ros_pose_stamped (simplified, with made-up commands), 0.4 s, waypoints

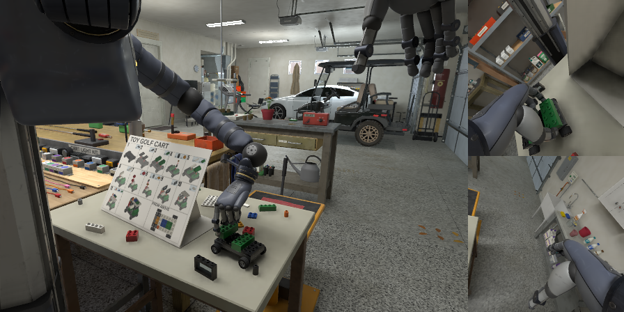R 442 -316 486, 0 0 -100, 100 0 0, 96, tips 15 -12 123, 21 106 124, 4 106 125, -13 107 122, -28 104 102. L 352 59 66, 1 1 -100, 90 44 1, 37, tips 15 -12 124, 15 -83 125, 7 -45 63, -10 -43 56, -22 -42 51. Base. Camera 83 -595 458, 39 89 -25, 92 -40 1
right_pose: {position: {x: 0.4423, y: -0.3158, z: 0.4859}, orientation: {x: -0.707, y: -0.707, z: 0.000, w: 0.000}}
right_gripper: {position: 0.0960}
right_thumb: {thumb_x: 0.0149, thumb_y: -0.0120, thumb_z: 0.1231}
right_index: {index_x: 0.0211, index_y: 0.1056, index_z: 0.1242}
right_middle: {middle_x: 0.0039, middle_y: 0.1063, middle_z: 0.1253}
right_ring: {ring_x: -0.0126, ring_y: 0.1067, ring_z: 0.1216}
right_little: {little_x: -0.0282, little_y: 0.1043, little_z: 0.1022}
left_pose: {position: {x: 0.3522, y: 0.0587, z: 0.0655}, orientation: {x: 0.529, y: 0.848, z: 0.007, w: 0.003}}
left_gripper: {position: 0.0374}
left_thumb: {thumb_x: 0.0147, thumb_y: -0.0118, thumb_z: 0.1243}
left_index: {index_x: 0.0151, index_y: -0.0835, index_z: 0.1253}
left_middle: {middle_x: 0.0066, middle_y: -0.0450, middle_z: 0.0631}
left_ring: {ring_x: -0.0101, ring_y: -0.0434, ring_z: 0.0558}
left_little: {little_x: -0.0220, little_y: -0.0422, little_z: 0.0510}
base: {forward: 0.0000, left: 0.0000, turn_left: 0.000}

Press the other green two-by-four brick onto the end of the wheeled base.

right_pose: {position: {x: 0.4425, y: -0.3155, z: 0.4860}, orientation: {x: -0.707, y: -0.707, z: 0.000, w: 0.000}}
left_pose: {position: {x: 0.3515, y: 0.0600, z: 0.0636}, orientation: {x: 0.529, y: 0.848, z: 0.006, w: 0.002}}
left_gripper: {position: 0.0221}
left_thumb: {thumb_x: 0.0177, thumb_y: -0.0493, thumb_z: 0.1145}
left_index: {index_x: 0.0188, index_y: -0.0454, index_z: 0.1156}
left_middle: {middle_x: 0.0066, middle_y: -0.0445, middle_z: 0.0632}
left_ring: {ring_x: -0.0104, ring_y: -0.0428, ring_z: 0.0560}
left_little: {little_x: -0.0216, little_y: -0.0422, little_z: 0.0512}
base: {forward: 0.0000, left: 0.0000, turn_left: -0.001}
